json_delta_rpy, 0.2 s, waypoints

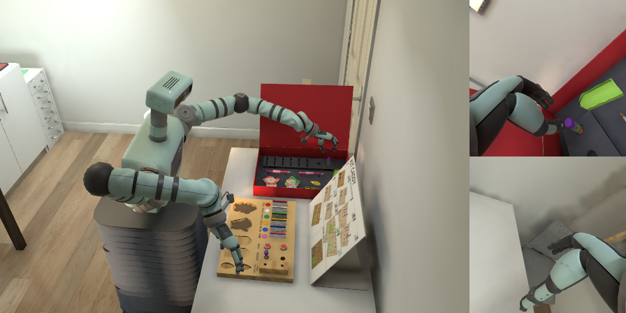R 400 -472 300, 0 0 -100, 64 -77 0, 81, tips 13 -10 103, 18 89 104, 3 90 105. L 722 368 99, 25 2 -97, -96 -10 -25, 30, tips 13 -18 104, 17 -61 106, 3 -60 105. Base. Camera 562 -1288 1266, -13 80 -59, 99 14 -4

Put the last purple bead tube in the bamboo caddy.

{"right": {"position": {"x": 0.0, "y": -0.2, "z": -0.1}, "rotation": {"roll": 0.1, "pitch": 0.0, "yaw": 0.0}}, "left": {"position": {"x": 2.0, "y": 5.0, "z": -5.6}, "rotation": {"roll": 0.1, "pitch": -0.3, "yaw": 0.7}, "thumb": {"thumb_x": 0.3, "thumb_y": 0.1, "thumb_z": -0.3}, "index": {"index_x": 0.3, "index_y": 0.6, "index_z": -0.2}, "middle": {"middle_x": 0.0, "middle_y": 0.3, "middle_z": -0.1}}, "base": {"forward": 0.0, "left": 0.1, "turn_left": 0.0}}
